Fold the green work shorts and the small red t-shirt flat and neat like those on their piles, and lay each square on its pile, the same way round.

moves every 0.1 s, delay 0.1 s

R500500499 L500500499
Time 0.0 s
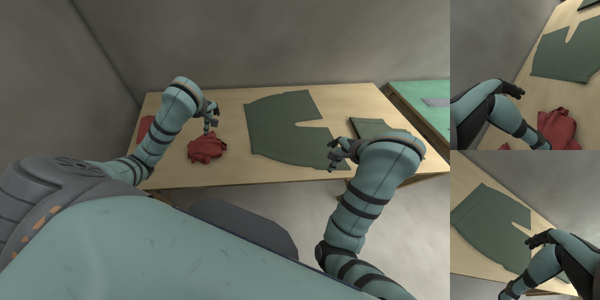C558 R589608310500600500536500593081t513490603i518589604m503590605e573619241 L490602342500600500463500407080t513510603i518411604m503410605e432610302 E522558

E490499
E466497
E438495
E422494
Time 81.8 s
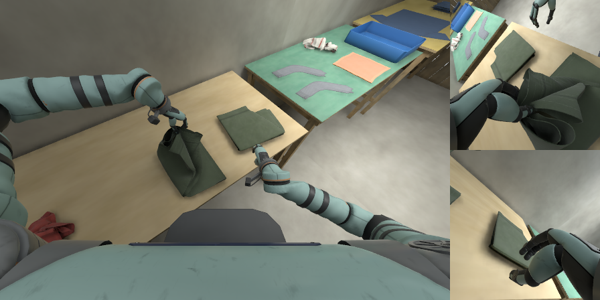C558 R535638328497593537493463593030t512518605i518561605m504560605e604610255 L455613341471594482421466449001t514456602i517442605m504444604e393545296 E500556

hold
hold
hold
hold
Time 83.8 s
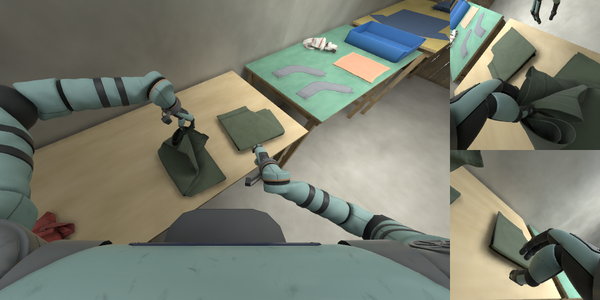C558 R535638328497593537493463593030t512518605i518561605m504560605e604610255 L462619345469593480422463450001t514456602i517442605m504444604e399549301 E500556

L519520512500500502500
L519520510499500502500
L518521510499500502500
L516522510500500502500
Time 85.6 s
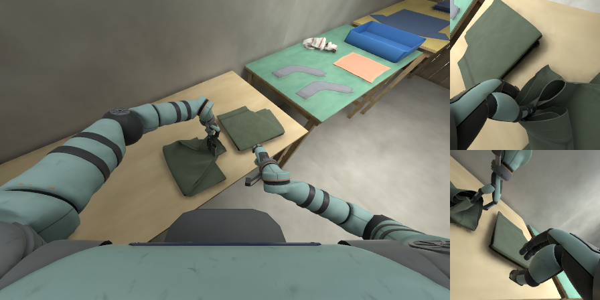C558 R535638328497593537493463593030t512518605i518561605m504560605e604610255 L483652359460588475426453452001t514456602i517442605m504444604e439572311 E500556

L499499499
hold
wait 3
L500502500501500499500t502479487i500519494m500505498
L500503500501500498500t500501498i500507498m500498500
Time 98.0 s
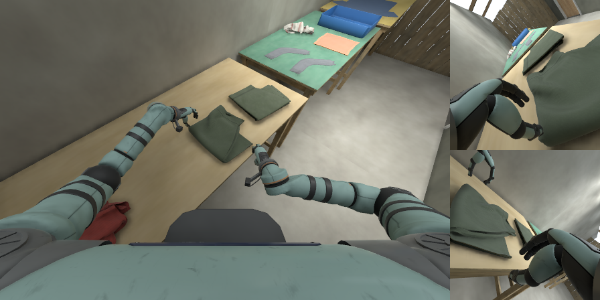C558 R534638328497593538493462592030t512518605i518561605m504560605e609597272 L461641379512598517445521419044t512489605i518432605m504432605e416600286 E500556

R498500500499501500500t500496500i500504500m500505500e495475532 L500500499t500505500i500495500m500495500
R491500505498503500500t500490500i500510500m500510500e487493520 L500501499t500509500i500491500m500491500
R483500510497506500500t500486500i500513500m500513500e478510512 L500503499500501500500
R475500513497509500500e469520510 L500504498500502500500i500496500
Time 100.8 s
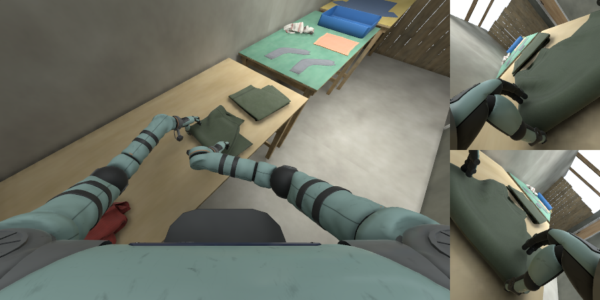C558 R498655342513598517558479578058t512504605i518574605m504574605e546604288 L462655378516597518437524426062t512498605i518423605m503423605e421603286 E500556

R500510499e497496503 L501509498
R501507499e498497503 L500506499
Re499498502 L500503499
Rt501500500 Lt501500500
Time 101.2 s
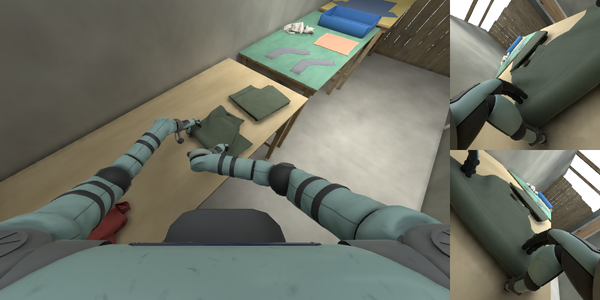C558 R497659342512598517559479578058t512504605i518574605m504574605e545602289 L462659379516597519437524426062t512498605i518423605m503423605e423603287 E500556

hold
R501503500500500499500
hold
Lt501500499
Rt500504500i500496500m500496500 Lt501497500i500504500m500504500
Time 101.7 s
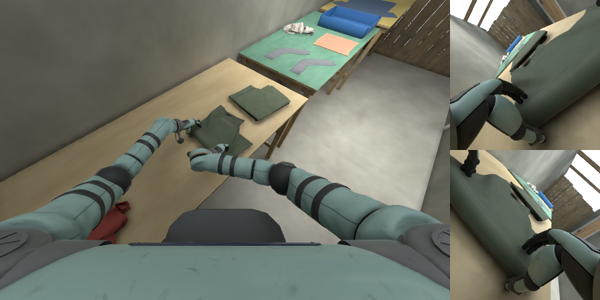C558 R497659342512598516559480578057t513505604i518574605m504574605e545602290 L462659379515597518437524426062t512498605i518423605m503423605e423603287 E500556

Rt500505500i500495500m500495500 L500503500t501496500m500505500
Ri500495500m500495500e499498503 Lt500494500i500504500m500505500
R501503500t500505500i500495500m500495500 Li500504500m500505500
Rt500505500i500495500m500495500 L501503500t500494500i500504500m500505500
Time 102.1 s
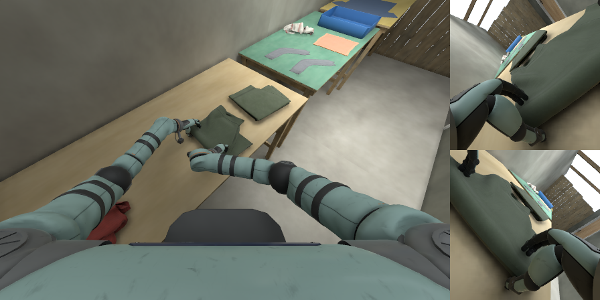C558 R497659342512598516559480578051t512506604i518570605m504570605e545601291 L462659379515597518437524426055t513496604i518428605m504428606e423603287 E500556

Rt500505500i500495500m500495500 Lt500494501i500504500m500505500
Rt500505500i500495500m500495500 Lt500494501i500505500m500505500
Rt500506500i500495500m500495500 Lt500494500i500505500m500505500
Ri500495500m500495500 Lt500496500i500505500m500506500
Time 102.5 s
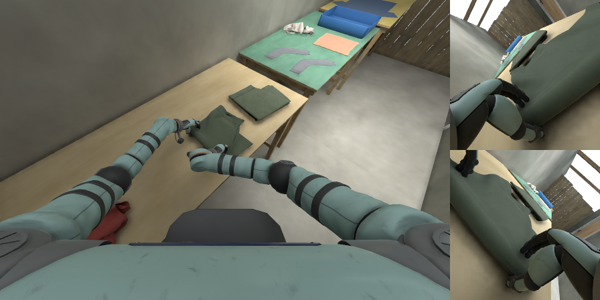C558 R497659342512598516559480578043t512509604i518564605m504564605e545601291 L462659379515597518437524426046t512492605i518433606m504434606e423603287 E500556

Rt500505500i500495500m500495500 Lt500496500i500505500m500506500
Rt501505500i500494500m500495500 Lt500495500i500505500m500506500
Rt501505500i500494500m500494500 Li500506500m500506500
Rt500505501i500494500m500494500 Lt500495500i500506500m500506500
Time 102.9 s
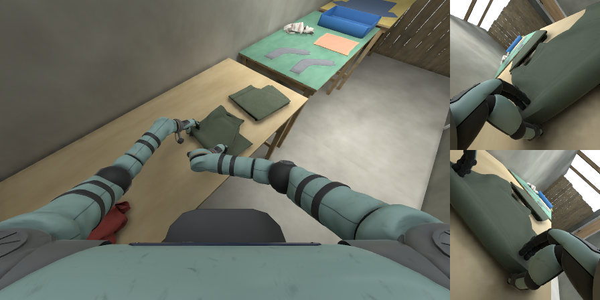C558 R497659342512598516559480578034t512513604i518558606m504559606e545601290 L462659379515597518437524426036t512489605i518439606m504440606e423603287 E500556

Rt500505500i500493499m500494499 Lt500495500i500506500m500506499
Rt500505500i500493499m499494499 Lt500495500i500506500m500507499
Rt500506500i500494500m499494500 Lt500494500i500507500m500507500
R501502499t500506500i500495500m500495500 Lt500494500i500507500m500506500
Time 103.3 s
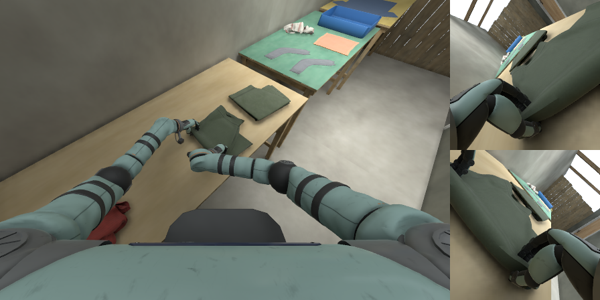C558 R497659342512598516559479578024t513516605i518552605m503554605e545601290 L462659379515597519437524426026t512485605i518445606m504446606e423603287 E500556

Rt500507500i500494500m500494500 Lt500494499i500507499m500507499
Rt500508499i500492499m500493499 Lt500493500i500508499m500508499
Rt500503499i500492499m500498499 Li500508499
Ri500491498 Lt500494500i500507499m500507499
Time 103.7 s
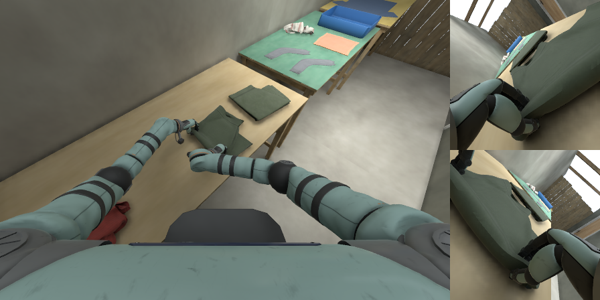C558 R497659342513598517559479578017t513519605i518548606m503550607e545601290 L462659379516597519437525426016t513480605i518451606m503451607e423603287 E500556

Rt500503500i500494499m500497499 Lt500493500i500508499m500502499
Rt501515497i499490496m500493498 Lt500492499i500508498
Rt502528491i498482491m501489496 Lt500492498i499506498m500505498
Rt504539483i497475486m501486493 Lt502479493i498515494m501511496
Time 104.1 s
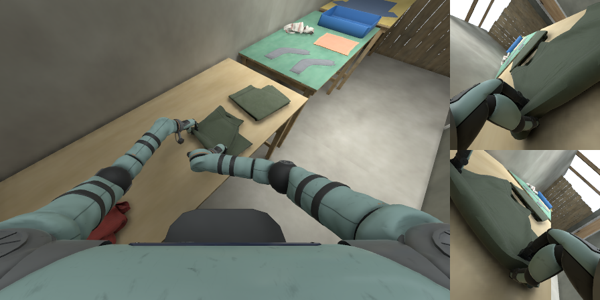C558 R497659342513598517559479578011t514522605i518543606m503548605e545601290 L462659379516597519437525426011t513477605i519455606m503452606e423603287 E500556

Rt503535483 Lt503467485i497523488m501515493
Lt504463481i495525486m501515492
Rt503533483i497476486m500489494 Lt504463481m500514492
R501504499t503533483i497475486m500488494e500497504 Li496524486
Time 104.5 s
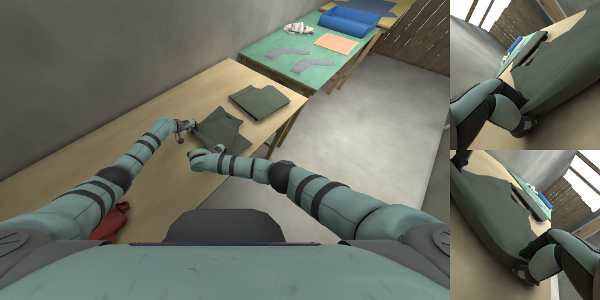C558 R497659342513598517559479578005t514526604i518543605m504545604e545601290 L462659379516597519438525426005t512474604i518457606m503456606e423603287 E500556

Rt503534483e500495505
R502504499i497474486m499487494 L500504500
R502505499e500497503 Lt506464481i497525486m499514492
Rt503535482i497474485e500496504 L500504499
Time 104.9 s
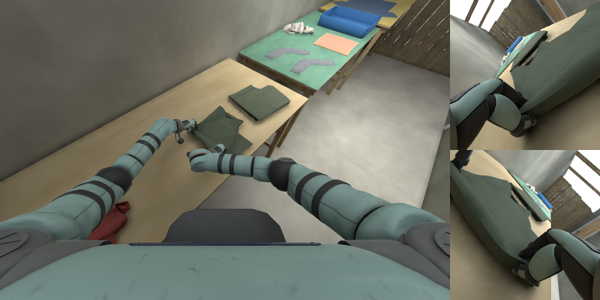C558 R497659342513598517559479578005t514526604i518542606m505544604e545600292 L462659379516597519438525426004t512474604i518458605m505456606e423603287 E500556

Rt503536482m498488494
Lt506463481m499515492
Rm498488494 Li497525486
R502506499t503537481i496475485
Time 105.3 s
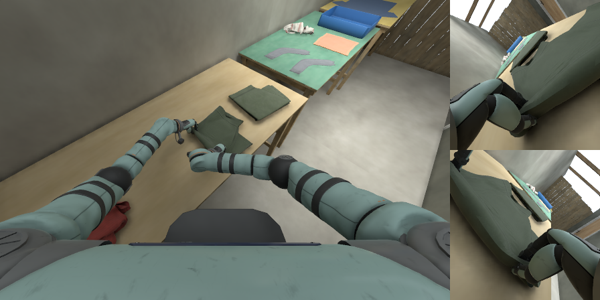C558 R497659342513598517559479578004t514525604i518541605m505543604e545598293 L462659379516597519438525426004t511474605i518458605m505457606e423603287 E500556

Lt506462481m500515492
Rm501488494
Rt503538481
L499505500i496525485m501515492
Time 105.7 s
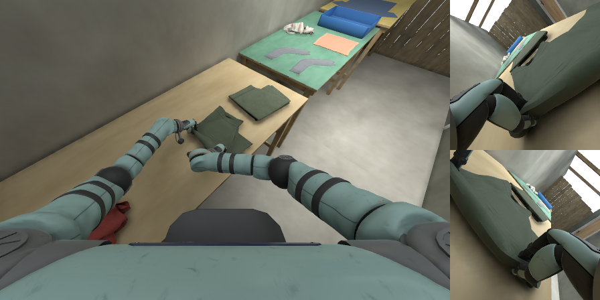C558 R497659343513598517559479578004t514525604i518541605m503542604e545598293 L462659379516597519438525426004t511475605i518459605m503457606e423603287 E500556

Rm502488494 Lt507461480
hold
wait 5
R502500499500500500500 L500500500
R503495500501501499500 L501494500500500499500
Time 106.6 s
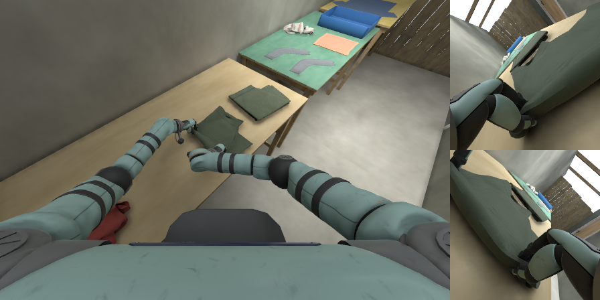C558 R497659343513598517559479578004t515524605i518541605m503541605e545598293 L462659379516597519438525426004t511475605i518459605m504458606e423603287 E500556

R504488501t503539480 L502488502501500498500
R504482501502501498500m501488493 L502481502502500498500
R504479502503501498500 L503478502503500499500t506461480
R503479501502500498500m501488493 L503479501503500499500m501515491
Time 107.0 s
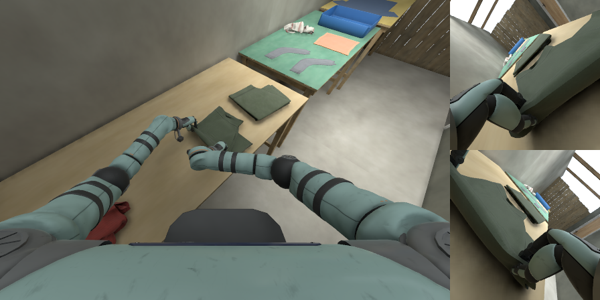C558 R499654343515597519560476577003t515525605i518541605m503541605e547599293 L463654379518596520438527426003t511474605i518459605m504458606e421603286 E500556

R502483501502500498500e503498503 L502483501502500498500
R502489501e502497503 L501488501
R502494500 L501493500
R501498499
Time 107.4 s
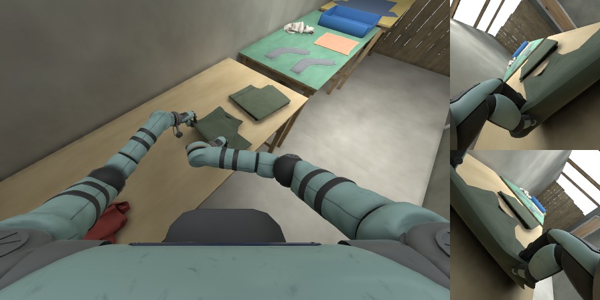C558 R500646344517596521559473576003t515525605i518541605m504541605e548598294 L464646380520595523439530427003t511474605i518459605m503458606e419602285 E500556

hold
hold
R502494501501501499500 L502494501501500499500
R505488503502502499500e501503497 L505488503
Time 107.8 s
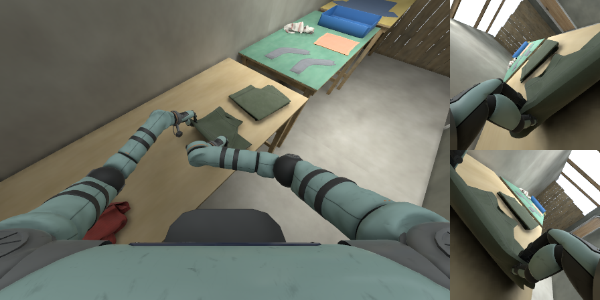C558 R500645344517596521560473576003t515525605i518541605m504541605e549598294 L464645380520595523439531427003t511474605i518459605m503458606e418602285 E500556

R508482505502502499500e502507493 L507482505501500499500
R510477507502502498500e500509491 L508476506502500499500
R510474508503503497500e498509491 L508472506502500499500
R511472509504503497500e496508492 L507471505502499498500
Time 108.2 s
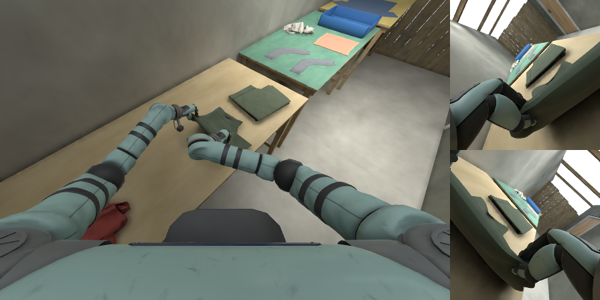C558 R503636347520595523562469573003t515525605i518541605m504541605e549601291 L467636383521594526440533428003t511474605i518459605m503458606e418600287 E500556

R511472509504503497500e495505494 L506471504502499498500
R510472507504503497500i495475485 L505470502503499498500
R510471507503500497500 L504470499503498498500
R510470507503496497500 L502470498502495498500
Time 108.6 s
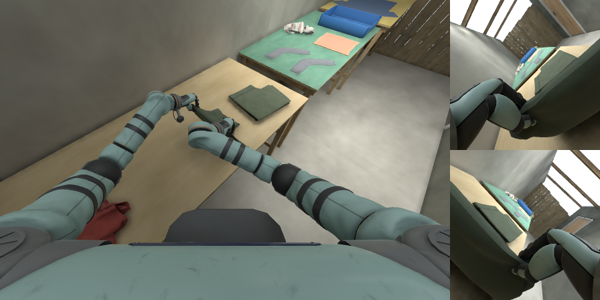C558 R508623351524593527563464569003t514525605i518541605m504541605e548603289 L469623385523593529442538428002t511474605i518460605m503458606e417598289 E500556

R510469506503494497500 L501469498502494498500
R510470506503494498500 L503468497503494498500
R510471506503494498500 L503469496503494499500
R510471505503494498500 L503471496503494499500
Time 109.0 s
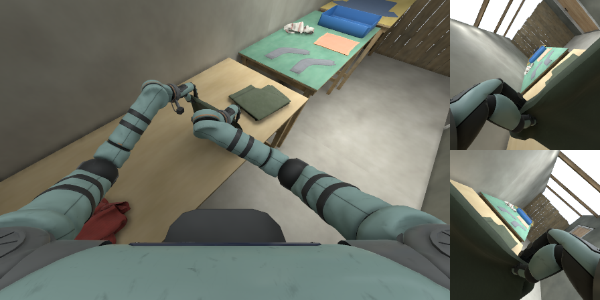C558 R512610355525591533556459572003t515525605i518541605m504541605e552601292 L470609384523591535450542424002t511474605i518460605m503458606e415597289 E500556

R510472504502493498500 L503472495503493498500
R510474504502493498500 L504474494502493498500
R512475502503492498500 L506475491502492499500
R515476500503490498500 L509475486503490499500
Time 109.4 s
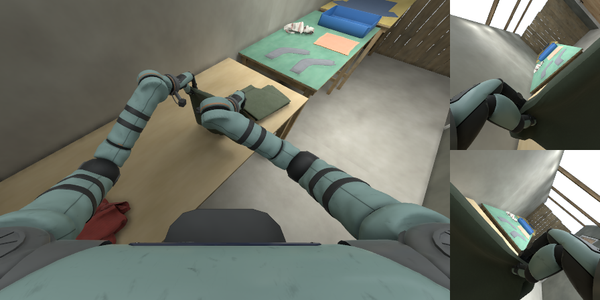C558 R516597358523589539546455576003t515525605i518541605m504541605e558598296 L472597383521589540460545421002t511474605i518460605m503458606e416597290 E500556

R518477498503489499500e533487509 L510476481503489499500
R519478496502489499500e535485508 L511478478502489499500
R518480496502489499500e535484506 L511480476502489500500e521512496
R517483497502489499500e535482504 L509482477502489500500
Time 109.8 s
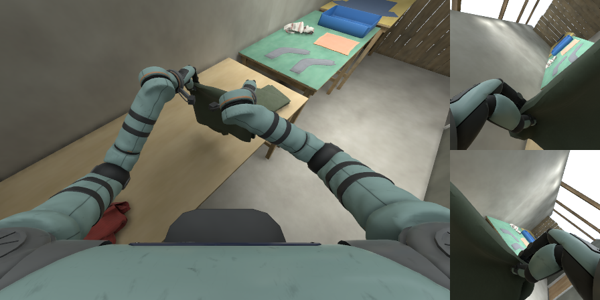C558 R524587357517587546532451581003t515525605i519541605m504541605e572592300 L476587375515587547474549417002t510474605i518460605m503458606e422601289 E500556

R513487499502490499500e533480503 L506487480502489499500
R509490502502490499500 L504491484502490500500
R506493505502489499500 L502492487502490500500
R504495506502490499500 L501494488502490500500
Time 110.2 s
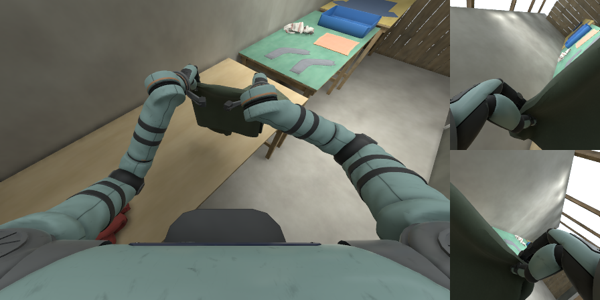C558 R528582358511585551518448584003t516525605i519541605m504540605e587584301 L478581367507585551488552415002t510474605i518460605m503458606e431605287 E500556

R503496507502491500500 L500496490502490500500e512504498
R501497507501491500500 L499497491501491500500e507502500
R499498507501493500500 L499498493501493500500e503500501
R499499505501495500500 L499499496501495500500e500499501
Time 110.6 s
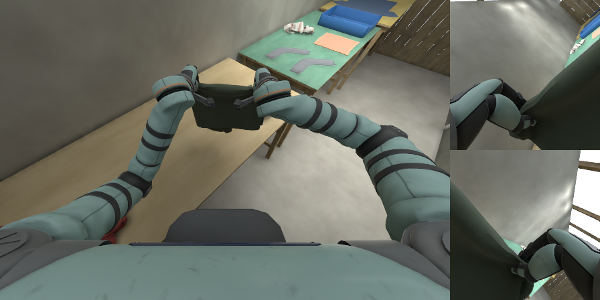C558 R529580362504584554506446584003t516525605i519541605m504540605e596576301 L478579363500584554501554416002t510474605i518460605m503458606e436607286 E500556

R499500502 L499500497e499499501
R500500500500499500500
hold
L499499499
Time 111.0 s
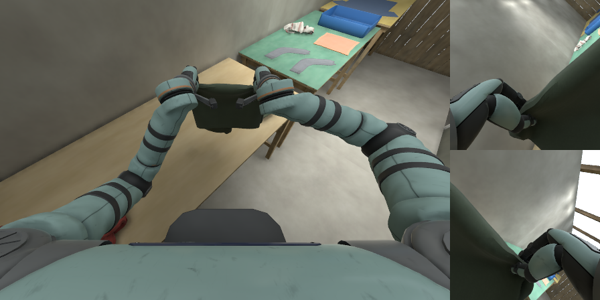C558 R529580363502584554503446584002t516525605i519541605m504540605e598573301 L477579363498584554504554416002t510474605i518460605m503458606e436607286 E500556

hold
hold
hold
hold
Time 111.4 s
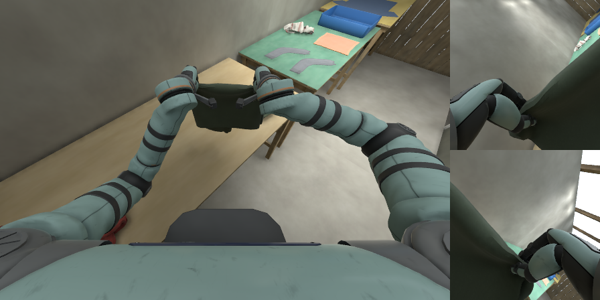C558 R529580363501584554503446584002t516525605i519541605m504540605e598573301 L477579363498584554503554416002t510474605i518460605m503458606e436606286 E500556

hold
hold
hold
hold
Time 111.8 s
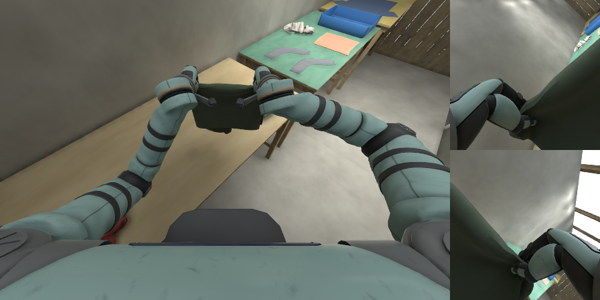C558 R529580363501584554503446584002t516525605i519541605m504540605e598573301 L477579363498584554503554416002t510474605i518460605m503458606e436606286 E500556

hold
hold
hold
hold
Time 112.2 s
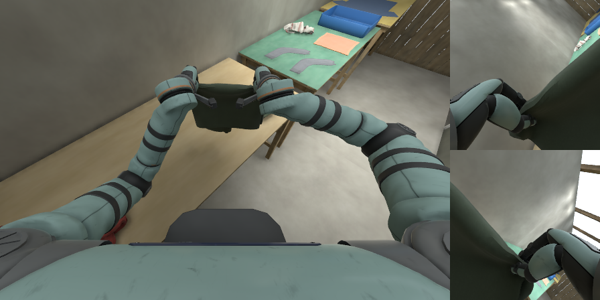C558 R529580363501584554503446584002t516525605i519541605m504540605e598573301 L477579363498584554503554416002t510474605i518460605m503458606e436606286 E500556

hold
hold
hold
hold
hold
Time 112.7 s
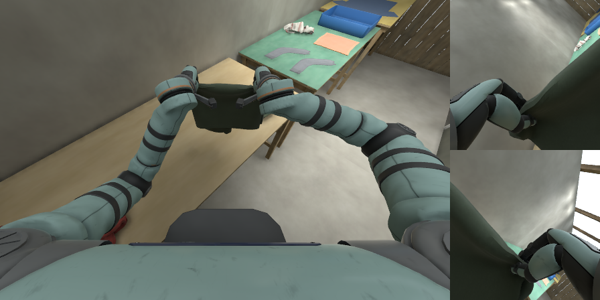C558 R529580363501584554503446584002t516525605i519541605m504540605e598573301 L477579363498584554503554416002t510474605i518460605m503458606e436606286 E500556

hold
hold
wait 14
B501498501
B502493504
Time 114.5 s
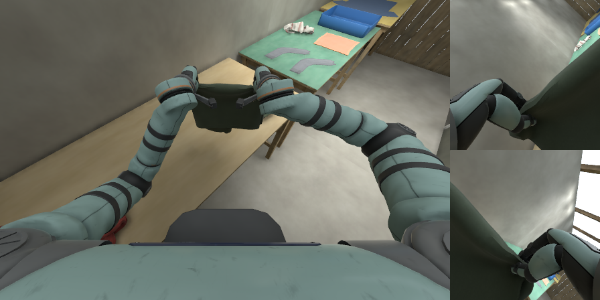C558 R529580363501584554503446584002t516525605i519541605m504540605e598573301 L477579363498584554503554416002t510474605i518460605m503458606e436606286 E500556

B505487507
B507482510
B509476513
B511470516
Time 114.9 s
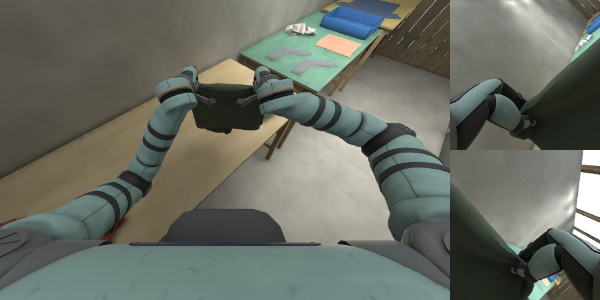C558 R529579363502584554503446584002t517525605i519541605m504540605e599573301 L477579363498584554503554416002t510474605i518460605m503458606e437606286 E500556

B514465520
B516460522
B517456524
B519452527
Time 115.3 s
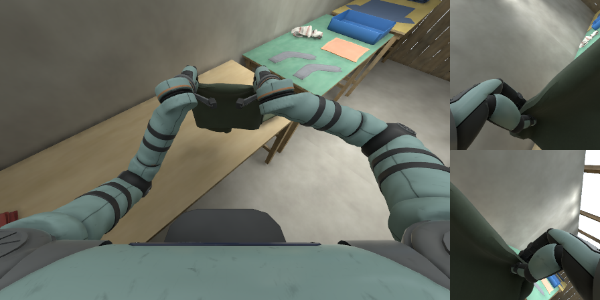C558 R529579363502584554503446584002t517526605i519541605m504540605e599573301 L477579363498584554503554416002t510474605i518460605m503458606e437606287 E500556

R501500499 B521448530
B522444531
B523441532
B525439534
